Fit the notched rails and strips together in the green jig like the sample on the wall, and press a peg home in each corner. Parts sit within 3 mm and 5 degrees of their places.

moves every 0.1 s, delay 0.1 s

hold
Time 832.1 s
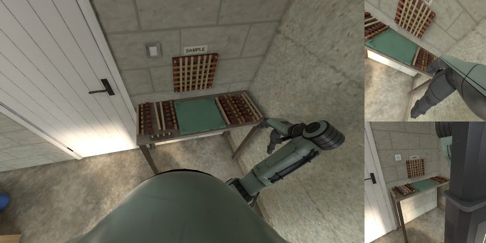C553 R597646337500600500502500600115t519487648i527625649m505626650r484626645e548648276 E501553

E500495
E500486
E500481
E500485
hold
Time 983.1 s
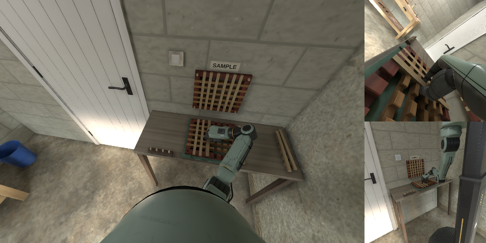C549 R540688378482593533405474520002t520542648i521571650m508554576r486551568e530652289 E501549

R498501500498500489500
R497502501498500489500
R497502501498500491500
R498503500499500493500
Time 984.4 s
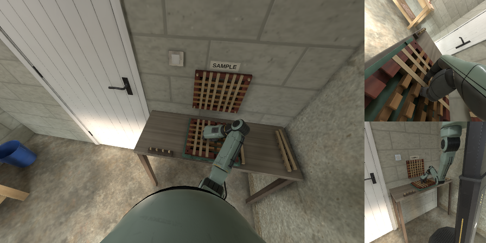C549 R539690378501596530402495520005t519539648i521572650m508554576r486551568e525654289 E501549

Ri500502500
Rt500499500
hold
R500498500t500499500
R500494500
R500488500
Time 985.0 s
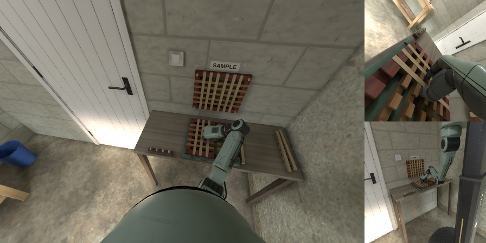C549 R539689378501596530402495520007t519538648i521574650m508554576r486551568e525654289 E501549

R500482500i499501500m500500502r500499502
R507479499499505500500m500499506r500499506
R520478498498514501500m500497507r500497508
R532482496496522502500m500499508r500498508
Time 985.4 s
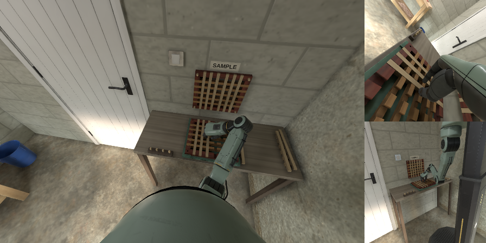C549 R543680377503596528405495530007t519538648i521575650m508552581r486550573e527653289 E501549

R539489495495527502500r500499506
R542495495495530502500m499501505
R543499495496531503500r500500502
R544500495496532503500m500500503
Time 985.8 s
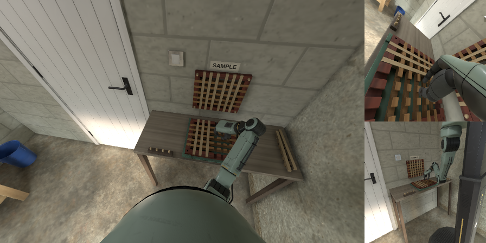C549 R561677375509598518427494568007t519538648i521575650m508552587r486549579e531653286 E501549

R545500495496532504500m500500502
R544500495497531504500
R545500494498531504500
R545500494498531504500
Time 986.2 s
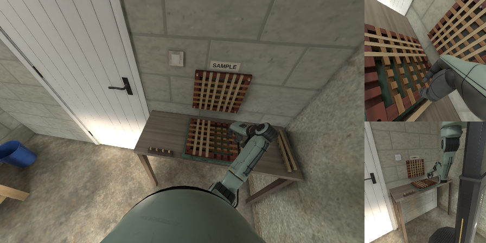C549 R581677372508599508467495594007t519538648i521575650m508552589r486548579e535652284 E501549

R545500494499531504500
R545501494500531504500
R545501494500531505500
R545500494501532505500
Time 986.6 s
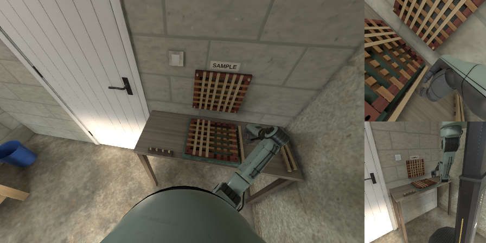C549 R601677369502600504514496599007t519538648i521575650m508552589r486548579e540651283 E501549

R545500493501532504500
R545500492502531504500
R544500493503531504500
R544500493503531503500
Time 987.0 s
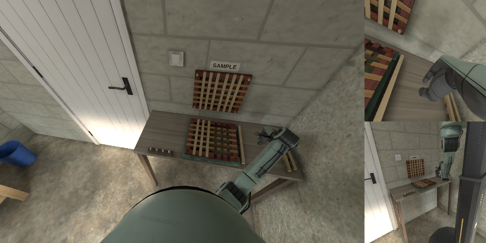C549 R620677366496600508559496581007t519538648i521575650m508552589r486548579e545647284 E501549

R544501493503531503500
R544500493504532502500
R544500493504532502500
R544501493504531501500
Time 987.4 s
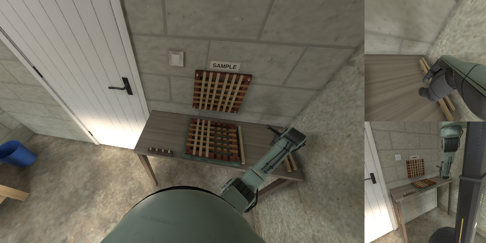C549 R640677364495599516590497544007t519538648i521575650m508552589r486548579e551642286 E501549

R544502493505531500500
R541507493505530500500
R538512493504528500500
R530517495503523499500
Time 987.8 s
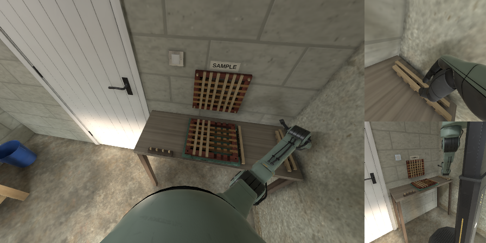C549 R659680361502597524600498500007t519538648i521575650m508552589r486548579e559633291 E501549

R519520497502515498500
R509517499501508498500
R503509500
R500502501500501499500
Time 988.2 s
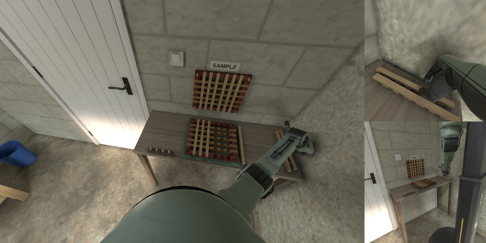C549 R665686360507596525599497485007t519538648i521575650m508552589r486548579e561628294 E501549

hold
hold
hold
hold
R500502500
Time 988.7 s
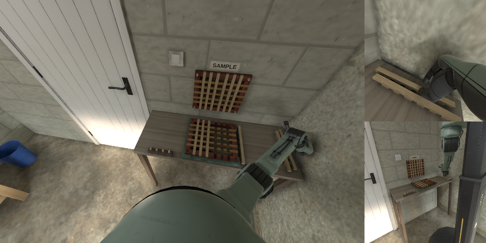C549 R664686360507596525599496485007t519538648i521575650m508552589r486548579e561629294 E501549

R500504500
R500505499
R500506499
R499506500
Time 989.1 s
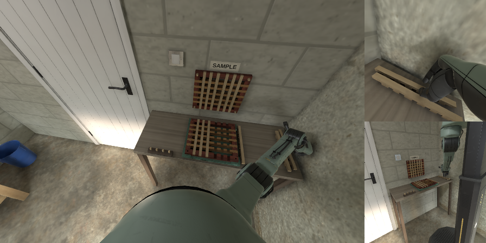C549 R664689360507597525599497485007t519538648i521575650m508552589r486548579e561628294 E501549

R500505500
R500506500
R500507500t500498501
R499506500499500500500
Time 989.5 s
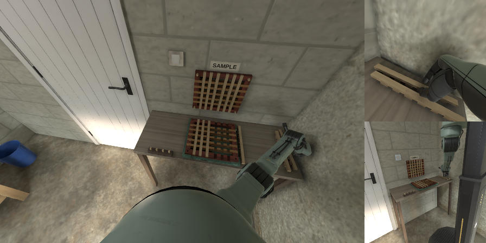C549 R665691360507596525599497485007t520538648i521575650m508552589r486548579e562628294 E501549

R500504500
hold
hold
hold
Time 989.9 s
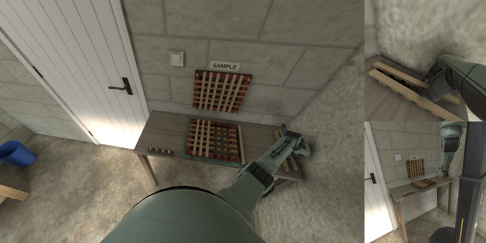C549 R665692360507597525599496485008t519537649i521575650m508552589r486548579e562627295 E501549

R500500500
Rt500503500i500498500
Rt500507500i501494500
hold
Rt500506500i501494500
Rt500505498i500495498
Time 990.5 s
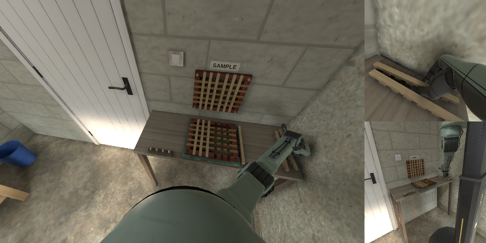C549 R665692360507597525599496485003t519540650i521572651m508552589r486548579e562627295 E501549

Rt501510496i501490496m500500497r500500497
Rt501514495i502486495m500500496
R500496500r500500496
R499491500i502487496m500500496r500500497
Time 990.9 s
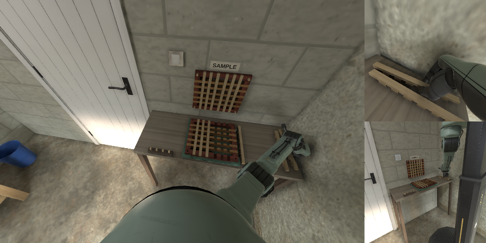C549 R664692360507597525599496485001t519541649i521571650m508552586r486548576e562628294 E501549

R499484500m500500496r500500497
R498479500t502514496m500500496r500501497
R490477501m500500496r500501497
R480477503500501499500
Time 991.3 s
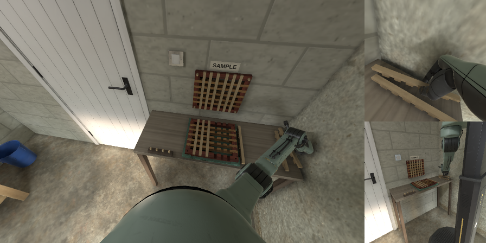C549 R663684360507597525599496485001t519541649i521571650m508553581r486549572e559630294 E501549

R472479504500501497500m500500496r500501497
R461486506500501497500
R451494507500501497500m500501497r500501497
R444499508500501496500
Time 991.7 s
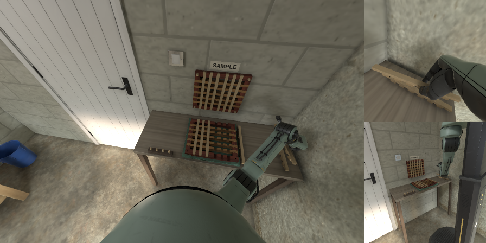C549 R647677362513596525598491483001t519541649i521571650m508553577r486550569e547642291 E501549

R440501509500501495500
R437501509500501496500m500501499r500501499
R437501509500502496500
R437501509500502496500
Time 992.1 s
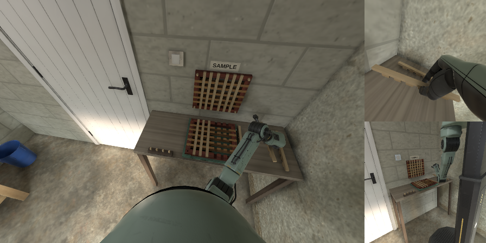C549 R620677366521595525597484481002t519541649i521571650m508554576r486551568e529653287 E501549

R437501509499501496500
R437501509499501496500
R437501509499501495500
R440502509500501496500
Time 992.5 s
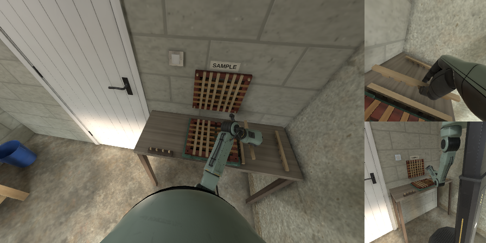C549 R593677369529593524595476479002t519541649i521571650m508554576r486552567e514659283 E501549

R444503508500502496500
R454504507499501497500
R467504505499500498500
R482506503t503514496
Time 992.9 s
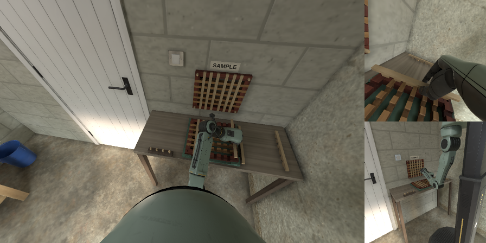C549 R574678372534591523593471477002t519541649i521571650m508554576r486552567e506661281 E501549

R493507502
R499507501
R500506500
hold
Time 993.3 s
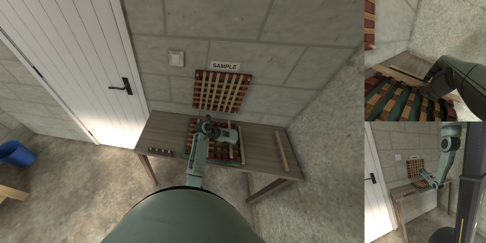C549 R572681372534591523593471478002t519541649i521571650m508554576r486552567e505661280 E501549

R500501500
hold
hold
R500504500500501500500
R499508500500501499500
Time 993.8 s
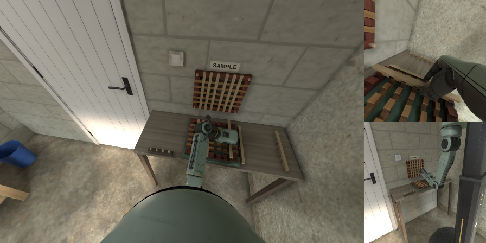C549 R572682372534591523593471477002t519541649i521571650m508554576r486552567e505661280 E501549

R499510500
R500510500
R500507500
R499505500
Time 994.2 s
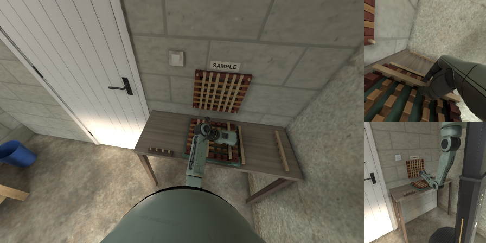C549 R572686372535591523593470477002t519541649i521571650m508554576r486552567e505661280 E501549

R498503500
R497502500
R496501501
R496501501
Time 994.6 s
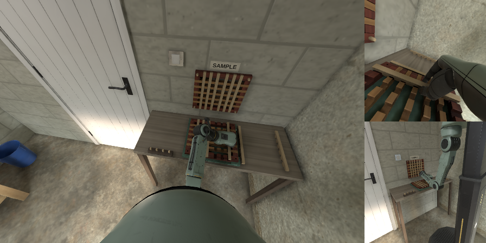C549 R571687372535591523593470477002t519541649i521571650m508554576r486552567e504661280 E501549

R497501500500500502500
R498501500501500504500
R500500500502500508500
R502501500502500511500
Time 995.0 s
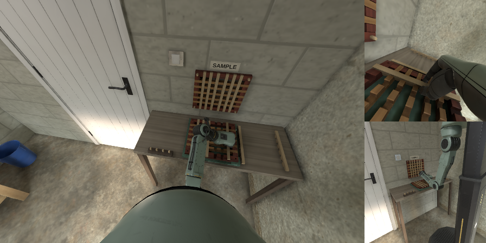C549 R570688372531592524594475476002t519542649i521572651m508554576r486552567e505661280 E501549

R503501500502500511500
R503501499502500510500
R502500500501500506500
R501500500
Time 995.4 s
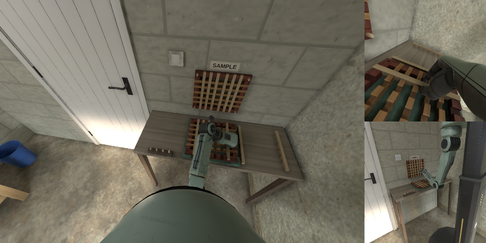C549 R570689372516595526597490476002t519542649i521571650m508554576r486552567e507661281 E501549

hold
Rt503512496
Rt503509497i502490497
R501500499t501503499i501497499
Rt499500500i500501500
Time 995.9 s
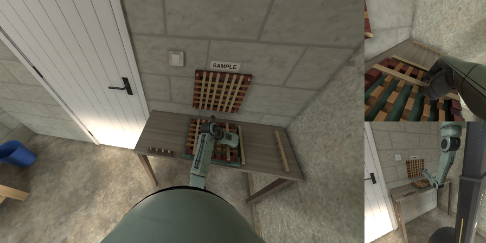C549 R570689372516595526597491476002t520541649i522571650m508554576r486552567e508661281 E501549

R500500500t499500500
Ri499501500
Rt501500500i499501500
Rt500497500i499503500
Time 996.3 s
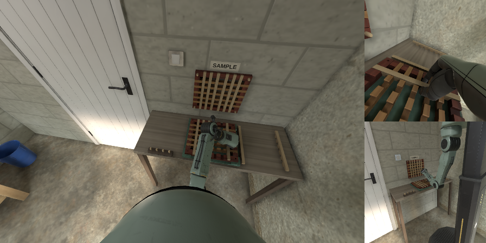C549 R570689372516595526597491476005t519540649i521573651m508554576r486552567e508661281 E501549

Rt501496500i500504500
Ri499505500
R500500500t500499500
Ri499505500
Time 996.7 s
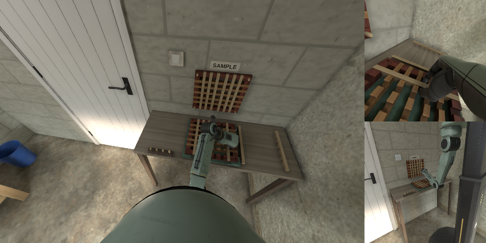C549 R570689372516595526597491476009t520536649i521575650m508554576r486552567e508661281 E501549

R500497500
R501492499i499505501
R501486499i499505501
R503482500i500501501m500500501r500500501
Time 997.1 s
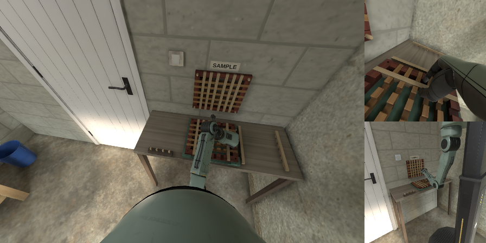C549 R570685372516595526597491476011t519536649i520579651m508554576r486552567e508660282 E501549

R516479498499500501500i500497500m500501504r500498505
R533480495498500502500m500498508r500497508
R547487493497500502500i500496499m500498510r500497508
R554495491496500502500m500499505r500499506
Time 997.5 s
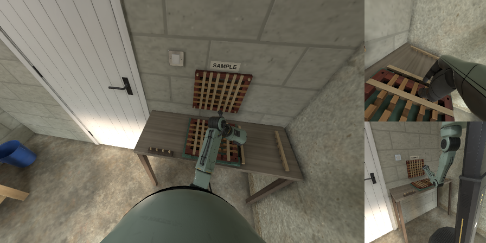C549 R583678370513596524597492476009t519536649i521577651m508553583r486549575e514658286 E501549

R557498491496500501500m500501504r500500504
R557499491496499501500m500500503r500500503
R557499490497499501500m500500503
R557499490497500501500m500500502
